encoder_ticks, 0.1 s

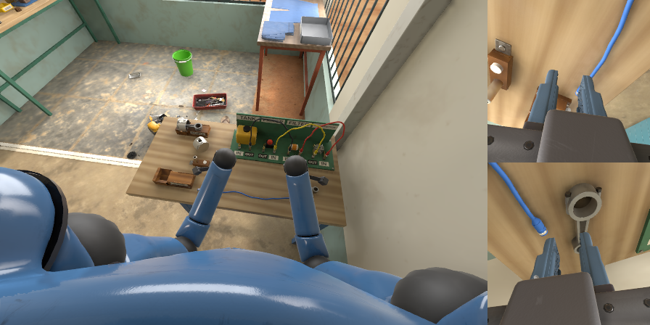R joints -16 2 108 -23 -107 -78, 459 -196 68, 14 -35 -93, 99 -3 16, 26. L joints -16 1 110 -20 -111 -70, 438 190 70, 8 31 -95, -97 -18 -14, 26. Torso joints 697. Base. Camera 98 10 808, 51 7 -85, 14 -99 0
1868,2074,3275,1783,835,1156,26,1870,2061,3304,1818,789,1253,26,697,0,0,2048

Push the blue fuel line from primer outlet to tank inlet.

1809,2072,3255,1710,799,1128,26,1869,2040,3310,1757,773,1182,26,697,0,0,2048
